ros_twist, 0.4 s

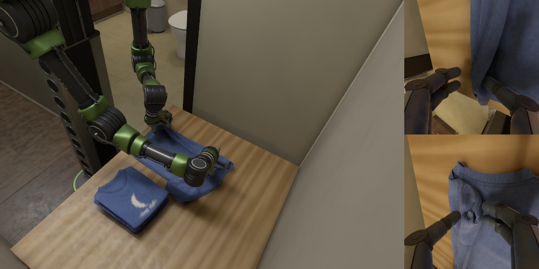R 603 24 45, 1 52 -85, 13 -85 -52, 32, tips 0 -25 145, 12 24 147, -12 24 146. L 300 88 41, 0 56 -83, -14 -82 -55, 32, tips 0 25 145, 12 -24 147, -12 -24 146. Base. Camera 823 -590 903, -29 62 -73, 85 51 9

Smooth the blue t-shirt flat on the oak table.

right_twist: {linear: {x: -0.009, y: -0.070, z: 0.098}, angular: {x: -0.27, y: 0.08, z: -0.15}}
right_gripper: {position: 0.032}
right_thumb: {thumb_x: 0.000, thumb_y: 0.000, thumb_z: 0.000}
right_index: {index_x: 0.000, index_y: 0.000, index_z: 0.000}
right_middle: {middle_x: 0.000, middle_y: 0.000, middle_z: 0.000}
left_twist: {linear: {x: -0.003, y: -0.059, z: 0.089}, angular: {x: -0.34, y: -0.10, z: 0.21}}
left_gripper: {position: 0.032}
left_thumb: {thumb_x: 0.000, thumb_y: 0.000, thumb_z: 0.000}
left_index: {index_x: 0.000, index_y: 0.000, index_z: 0.000}
left_middle: {middle_x: 0.000, middle_y: 0.000, middle_z: 0.000}
cmd_vel: {linear: {x: 0.000, y: 0.000}, angular: {z: 0.000}}
